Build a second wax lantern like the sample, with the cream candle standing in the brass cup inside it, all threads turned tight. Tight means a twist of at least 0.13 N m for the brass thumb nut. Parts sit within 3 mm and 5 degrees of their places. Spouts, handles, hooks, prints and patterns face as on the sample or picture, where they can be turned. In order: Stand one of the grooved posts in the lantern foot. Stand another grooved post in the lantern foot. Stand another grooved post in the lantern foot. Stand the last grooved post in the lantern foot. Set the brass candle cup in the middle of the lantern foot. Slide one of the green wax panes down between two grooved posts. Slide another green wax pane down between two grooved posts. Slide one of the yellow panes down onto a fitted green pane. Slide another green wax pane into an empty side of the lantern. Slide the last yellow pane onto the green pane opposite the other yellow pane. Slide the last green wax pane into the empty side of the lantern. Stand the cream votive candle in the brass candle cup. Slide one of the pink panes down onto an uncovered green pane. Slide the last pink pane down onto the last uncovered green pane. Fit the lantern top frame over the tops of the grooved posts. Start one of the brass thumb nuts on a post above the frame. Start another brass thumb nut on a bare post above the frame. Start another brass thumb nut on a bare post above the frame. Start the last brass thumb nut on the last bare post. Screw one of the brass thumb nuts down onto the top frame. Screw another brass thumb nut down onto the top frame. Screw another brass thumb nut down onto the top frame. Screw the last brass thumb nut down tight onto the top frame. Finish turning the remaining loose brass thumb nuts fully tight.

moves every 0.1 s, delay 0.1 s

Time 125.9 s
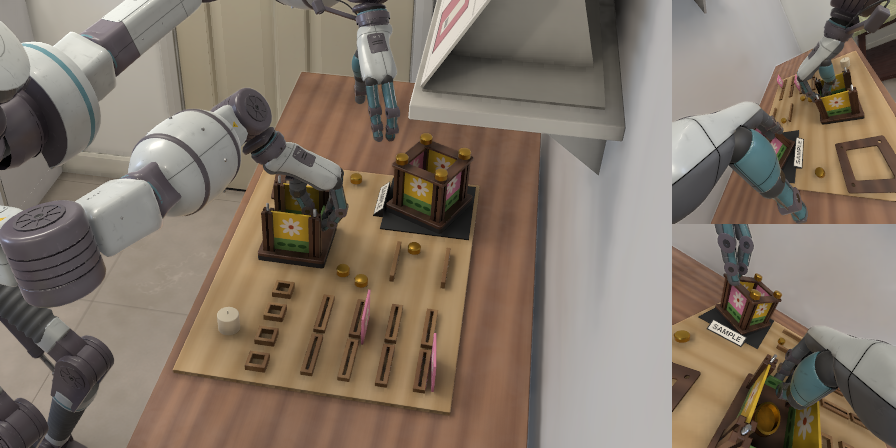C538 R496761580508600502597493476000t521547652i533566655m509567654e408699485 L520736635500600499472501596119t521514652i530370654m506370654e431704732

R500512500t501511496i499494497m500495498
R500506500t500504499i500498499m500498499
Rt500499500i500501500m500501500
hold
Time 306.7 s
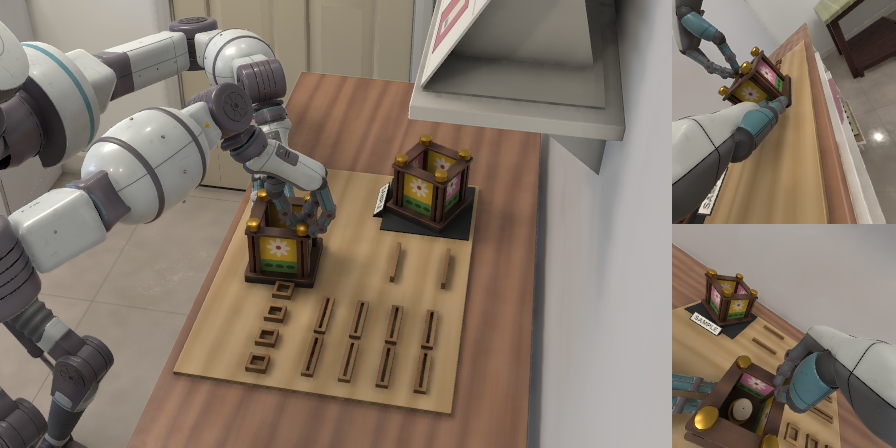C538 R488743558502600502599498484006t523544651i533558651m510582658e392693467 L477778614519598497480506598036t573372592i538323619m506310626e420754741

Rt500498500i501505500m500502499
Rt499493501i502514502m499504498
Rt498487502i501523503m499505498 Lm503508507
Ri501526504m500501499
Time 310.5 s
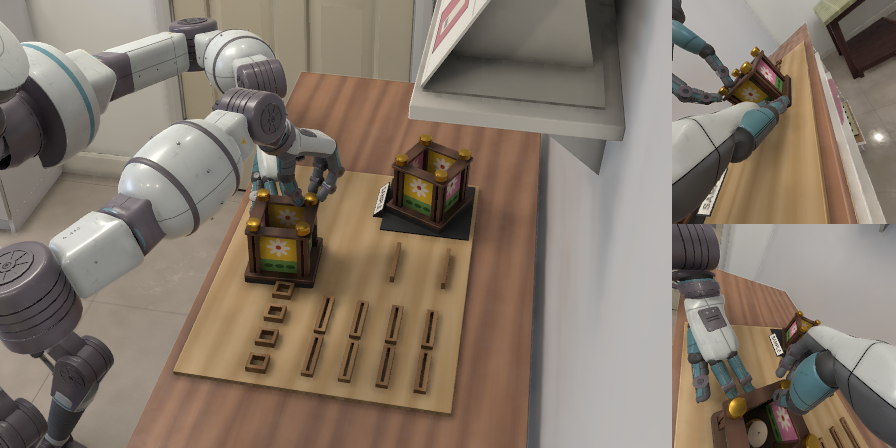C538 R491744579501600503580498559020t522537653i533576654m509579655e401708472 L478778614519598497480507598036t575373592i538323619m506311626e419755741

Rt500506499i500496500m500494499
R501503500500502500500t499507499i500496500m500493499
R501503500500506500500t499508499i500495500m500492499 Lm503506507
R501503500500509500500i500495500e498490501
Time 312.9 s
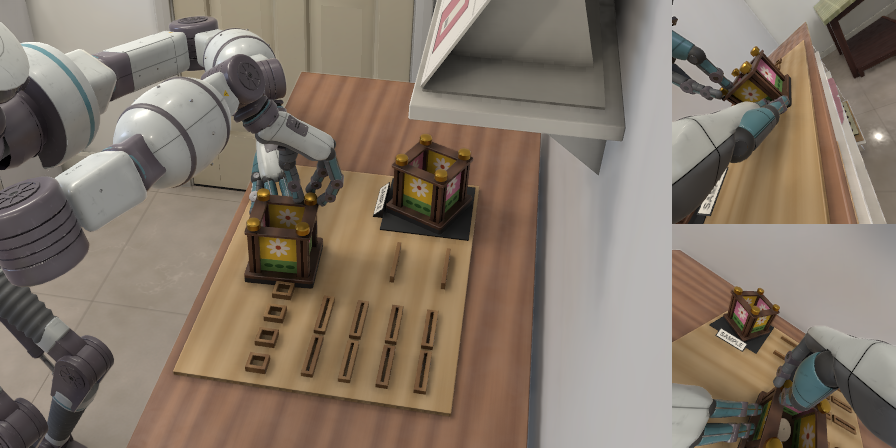C538 R491744580503600502598498481010t511539654i532557652m511582659e404689485 L477778614519598498480506598037t576373592i538323619m506310625e420754741

R503503495499514501500e504494511 Li502506507
R503503495500513501500
R503503494500513500500
R504506494499511500500
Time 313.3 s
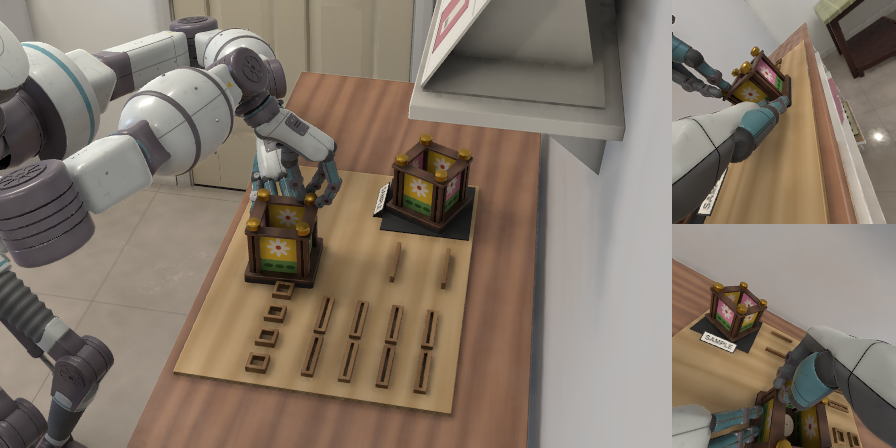C538 R491743580502600502593498463001t516546653i531554651m510581659e405686489 L477778614519598497480506598036t575373592i537323619m506310625e420754741

R504506496499508500500t505523492
R503506496499505500500i500498499
R503506496
Li503506507
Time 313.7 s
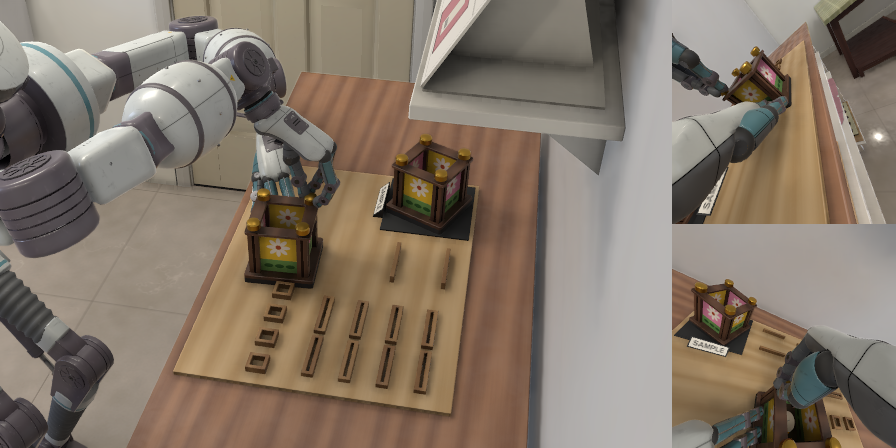C538 R491743580502600501588498453000t519547653i531554651m510580658e407685492 L477778614519598498480506598035t573372592i537323619m506310625e420754741

hold
Rt503519494m498483493 Lm503508508
Rt501507498i500499500m499494498 Li503505505
Rt500500499i500501500m500499500
Rt500500499m500500499 Lm503508509
Rt500501500i500501500 Li503506506
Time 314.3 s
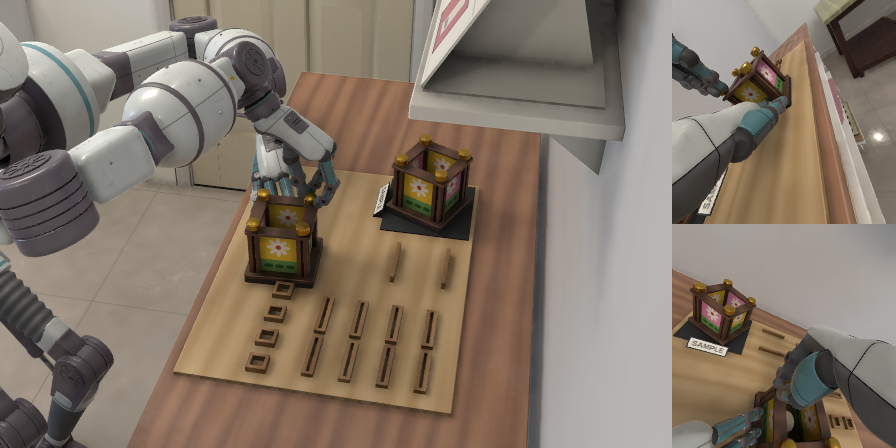C538 R491743579502600501588498453003t518544653i532554651m510582659e407685492 L477778614519598498480506598035t573372592i537323619m506311625e420754741

Rt501501500i500502500m500500499 Lm503508509
Rt501499500i501505501m500502500
Rt502495500i502512502m500503499
Rt503491500i503524503m499503497
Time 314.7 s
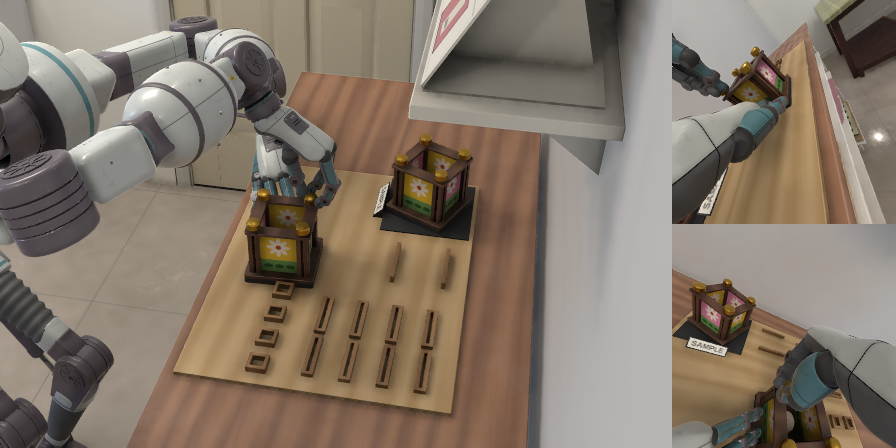C538 R491743579503600501588498453006t518543653i532555650m510583658e407685493 L477778614519598497480506598035t573372592i538323619m506310626e420754741

Rt503488500i502527504
Rt501494500i501532504m499500498
Rt500499500i499519502m500498499
Ri500502501m500497499
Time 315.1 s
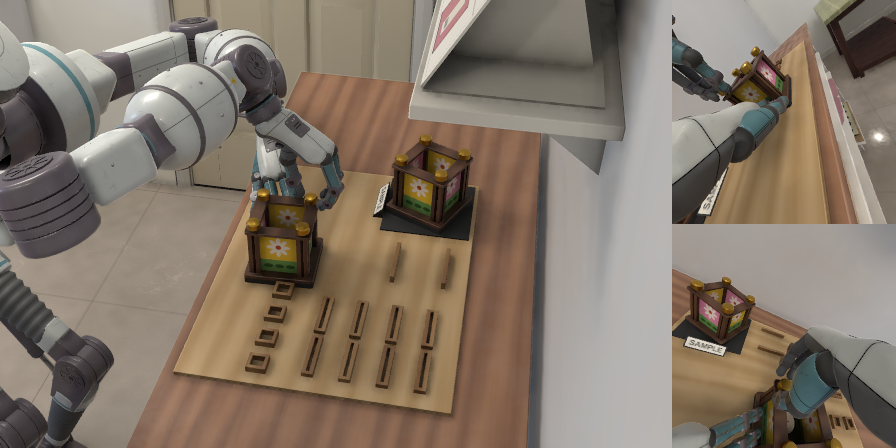C538 R492744579503600501588498452032t522532653i534583653m509586655e407685492 L478778614519598497480507598036t575373592i538323620m506311626e419755741

Ri500493501
hold
Ri500496500
hold
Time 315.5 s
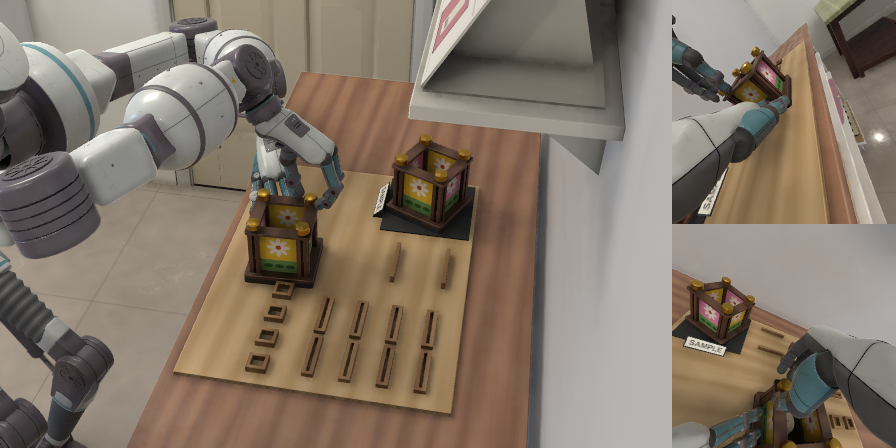C538 R492744579502600501588498452031t522533653i533584655m509583654e407685492 L478778614519598497480507598036t576373592i538323620m506311626e419755741

hold
R501502499500498500500
R501500499500488500500 Li502505506
R501499499500476500500e490508477
R500500498500465500500 Li502505506m502507508
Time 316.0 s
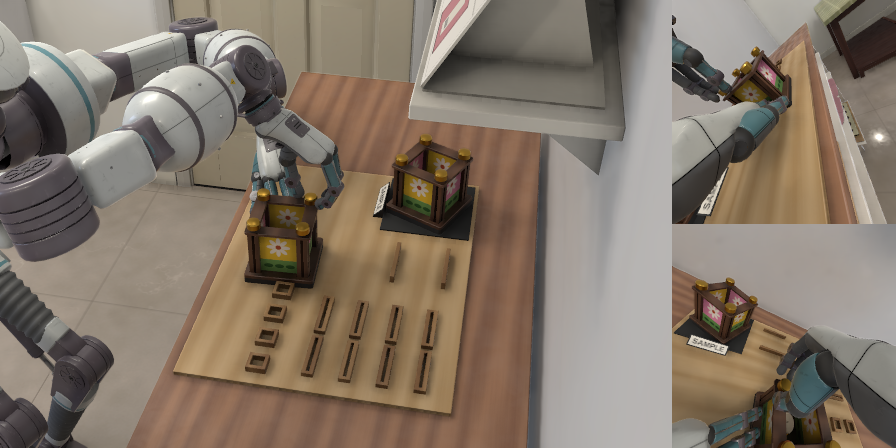C538 R492744579502600501591498459029t521533653i533583654m509583654e406686490 L478778614519598497480507598036t574373592i538323619m506310626e419755741

R499500498501457500500
R499501498501455500500e488530466 Li502505505
R500501499501457500500 Li502504504
R500500501501462500500 Li502504504
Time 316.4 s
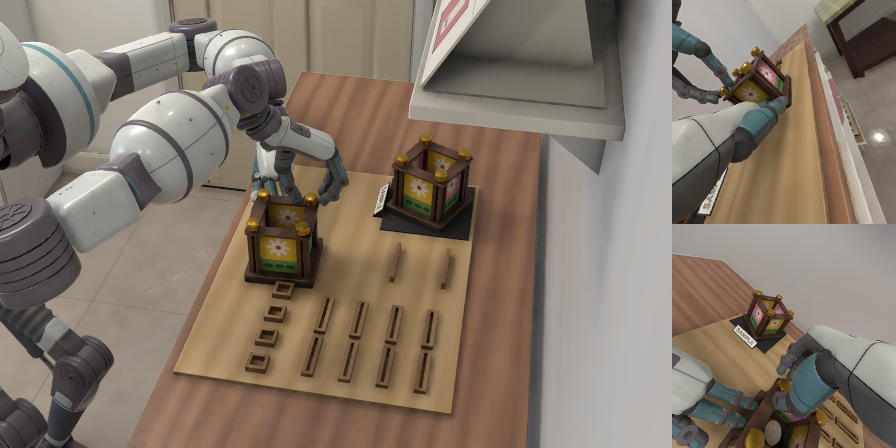C538 R491744578501600501599499515029t521533653i533583654m509583654e401695477 L478778614519598497480507598035t573372592i538323620m506310626e419755741

R501500501502468500500 Li502504505m503507507
R501500500502479500500 Li502505505
R501501499501491500500 Lm502507506
Li502504504
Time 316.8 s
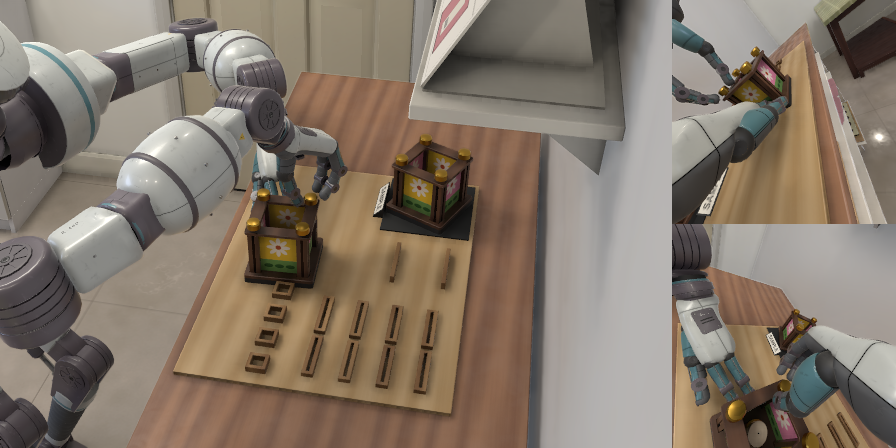C538 R491744579501600502582498557029t521533653i533583654m509583654e401707472 L478778614519598497480507598035t573372592i538323620m506310626e419755741

Li502504505
hold
R501501500t500503500i500496500m500496500
R500501501500499500500t500504500m500495500 Li502505505
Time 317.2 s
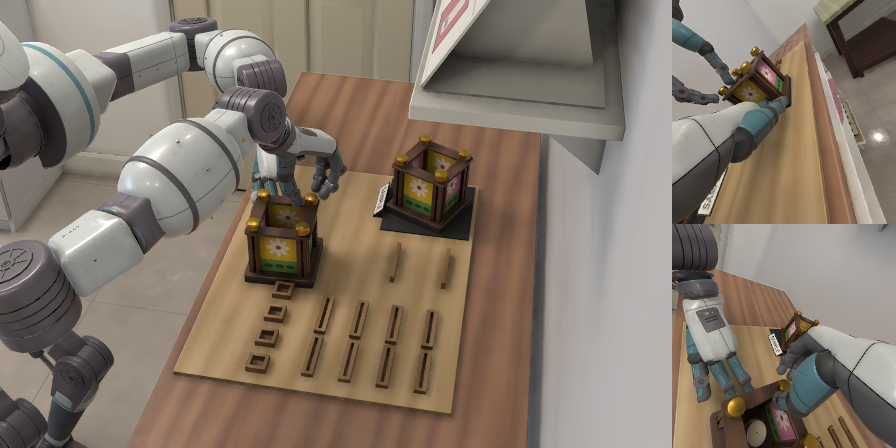C538 R491744579501600503581498559029t521533653i533583654m509583654e401707472 L478778614519598497480506598036t573372592i538322619m506310625e419755741

R500502501t500504500i500496500m500495500 Li502504504
Rt500504500i500495500m500495500 Li502505505m503507508
Rt500504500m500500499
Rt500499500i500495500m500501500
